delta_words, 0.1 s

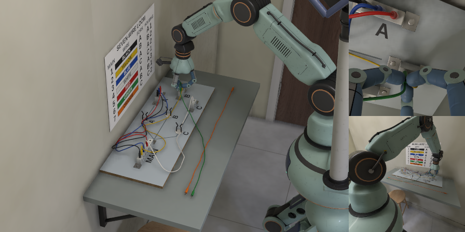R 45 1203 1758, -3 100 1, 52 1 85, 5, tips 0 -12 132, 8 4 130, -9 5 131. Base. Camera 1254, 1 61 79, 100 -2 0

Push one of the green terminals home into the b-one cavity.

R up 1 tipaway 0 open 18t500493502i509506503m491505501 B500500500
